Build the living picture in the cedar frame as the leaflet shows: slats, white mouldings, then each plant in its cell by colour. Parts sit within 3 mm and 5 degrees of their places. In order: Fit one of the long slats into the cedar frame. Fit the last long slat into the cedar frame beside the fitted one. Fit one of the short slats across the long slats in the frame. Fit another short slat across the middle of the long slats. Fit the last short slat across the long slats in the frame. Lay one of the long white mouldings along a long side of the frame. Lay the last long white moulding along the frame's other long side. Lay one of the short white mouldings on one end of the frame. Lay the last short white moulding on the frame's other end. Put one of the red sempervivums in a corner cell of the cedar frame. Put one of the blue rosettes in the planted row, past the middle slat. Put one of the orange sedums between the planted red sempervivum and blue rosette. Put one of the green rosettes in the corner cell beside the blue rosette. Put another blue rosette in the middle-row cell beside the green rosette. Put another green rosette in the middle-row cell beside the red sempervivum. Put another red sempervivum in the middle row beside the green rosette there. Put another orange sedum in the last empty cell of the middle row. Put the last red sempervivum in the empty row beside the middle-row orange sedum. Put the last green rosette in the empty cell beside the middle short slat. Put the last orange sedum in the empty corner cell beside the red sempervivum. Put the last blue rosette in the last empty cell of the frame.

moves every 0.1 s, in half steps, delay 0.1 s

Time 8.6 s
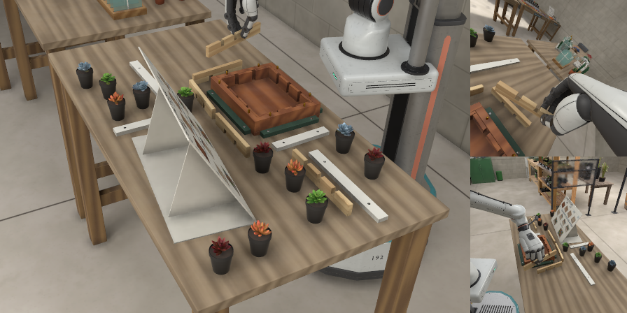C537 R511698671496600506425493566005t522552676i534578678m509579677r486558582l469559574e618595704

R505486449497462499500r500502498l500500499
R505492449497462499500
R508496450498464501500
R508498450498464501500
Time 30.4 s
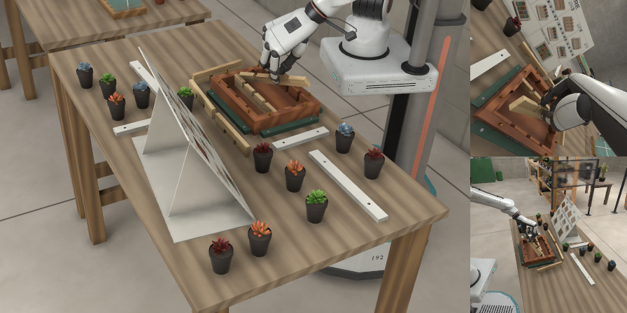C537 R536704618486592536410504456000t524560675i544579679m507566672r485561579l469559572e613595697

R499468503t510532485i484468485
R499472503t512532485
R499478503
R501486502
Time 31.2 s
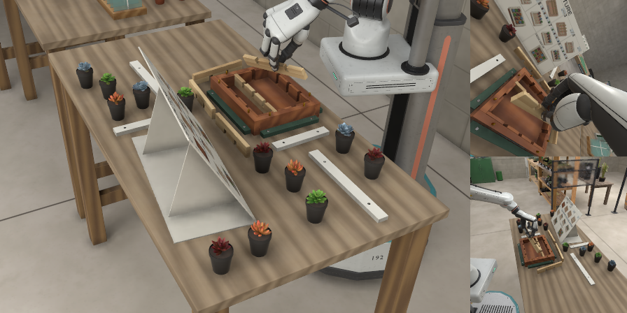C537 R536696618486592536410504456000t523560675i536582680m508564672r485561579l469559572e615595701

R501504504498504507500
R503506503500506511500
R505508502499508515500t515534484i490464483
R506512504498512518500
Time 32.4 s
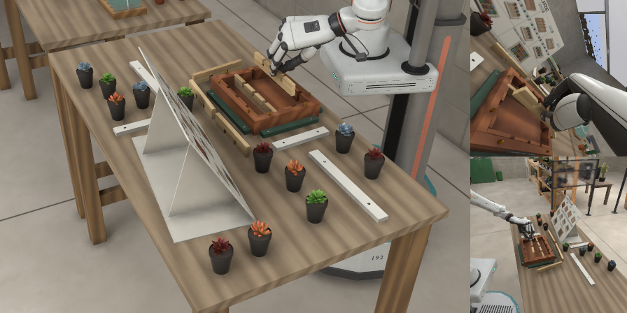C537 R538703619461585536408468477000t524559676i534583680m508563672r485561579l469559572e613596690

R503512501498508513500
R501508502499506509500
R501504504500504506500
hold
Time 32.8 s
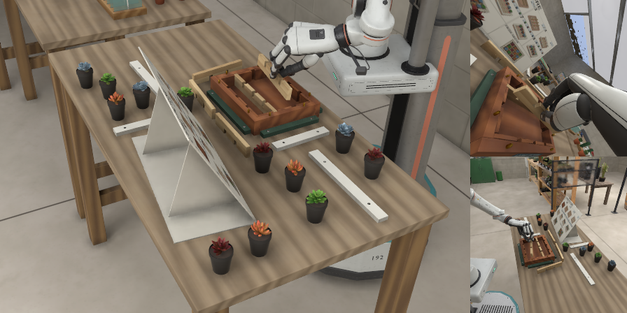C537 R538705619454581537411458483000t525559676i533583680m508563672r485561579l469559572e612597682

R501500502
hold
hold
R501500502501498497500
R499500503502496495500
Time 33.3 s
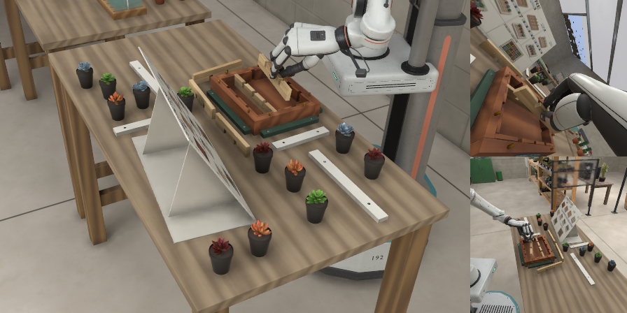C537 R538705619454580538411457483000t525559676i533583680m508563671r485561579l469559572e612597681

R499500503504492494500
R499502503506488492500
R499502503507484489500
R497502503507484489500
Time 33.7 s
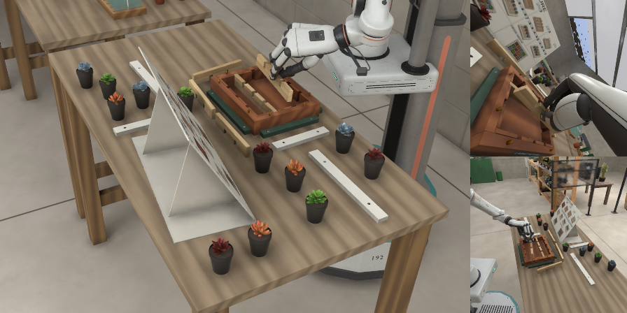C537 R538706619455581538411461477000t525559676i533583680m508563671r485561579l469559572e612597684

R499502503506486492500
R498502501504488492500
R499500503504492494500t515534484
R499498503502496495500
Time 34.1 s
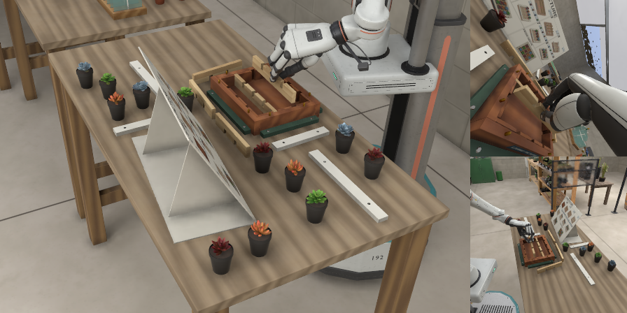C537 R538707619457582537411469465000t525559676i533583680m508563671r485561579l469559572e613596689

hold
hold
R501500502
hold
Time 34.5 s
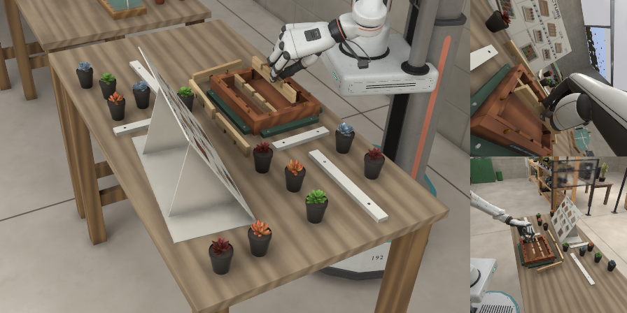C537 R538707619458583538411472463000t525558676i533583680m508562671r485561579l469559572e613596690

R501500502
R501504502502498499500
R501508502502496499500
R499508503502496499500
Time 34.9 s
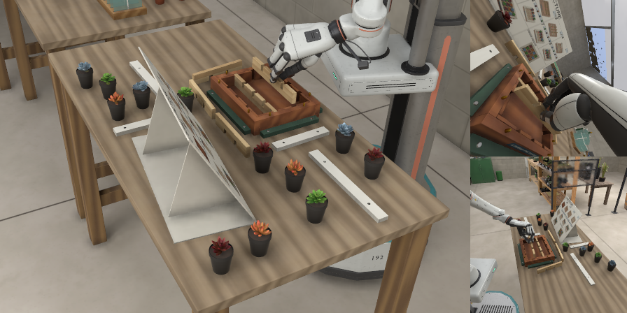C537 R538708619458582538412472462000t526558676i533583680m508561670r485561579l469559572e613596689

R499506503501496497500
hold
hold
R500498500500500500500
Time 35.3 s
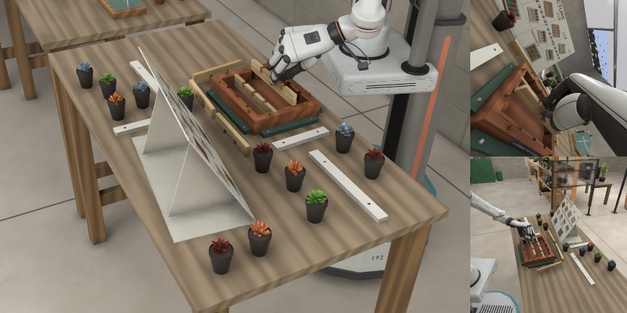C537 R538709619458583538412474460000t526558676i533583680m508561670r485561579l469559572e613596689

hold
hold
R499500503502500499500
hold
R499502503502498499500
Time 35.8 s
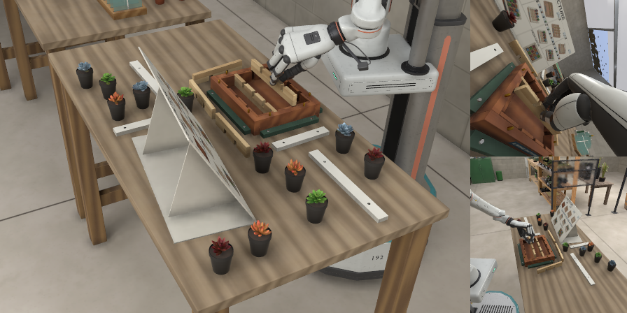C537 R537709619458582538412474460000t526558676i533583680m508561670r485561579l469559572e612596689

R501504502
R503504501
R504502499
R500502500
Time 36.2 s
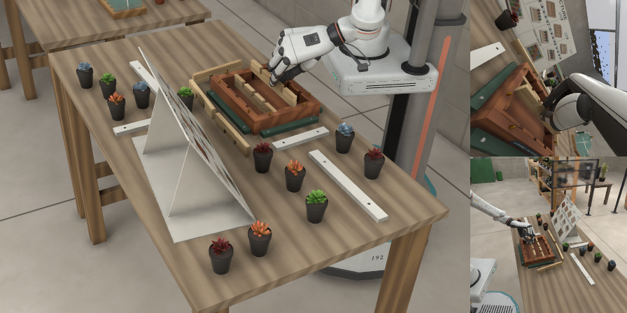C537 R538710619458582539412475459000t526558676i533583680m508561670r485561579l469559572e612596688

R498504501
hold
hold
Rt513534484
